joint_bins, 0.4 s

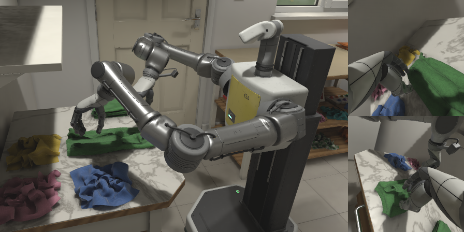R joints 79 69 -53 124 -101 64 -138, 503 -87 887, 7 12 -99, 79 60 13, 35, tips 14 25 134, 25 76 135, 6 77 135, -11 77 131. L joints 85 32 -48 79 -123 89 -140, 698 -18 893, 1 6 -100, -96 27 0, 36, tips 14 -25 134, 25 -77 135, 6 -77 135, -11 -77 132. Torso joints 477. Base. Camera 730 913 1457, -29 -82 -49, -95 31 5

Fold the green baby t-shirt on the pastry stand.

128 130 128 133 125 133 131 89 128 128 128 128 129 128 128 128 128 128 129 128 107 154 140 196 139 129 140 90 128 128 128 128 128 128 128 127 128 128 127 128 131 128 128 128
